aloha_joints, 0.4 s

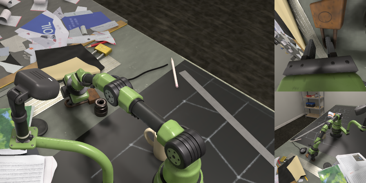R joints -38 86 36 -23 32 105, 435 312 34, 48 22 -85, -76 -37 -53, 33. Camera -689 178 1145, 71 -6 -70, -4 -100 4
[-0.661, 1.498, 0.633, -0.402, 0.556, 1.836, 0.35]

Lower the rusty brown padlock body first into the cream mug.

[-0.661, 1.513, 0.597, -0.229, 0.660, 1.416, 0.35]
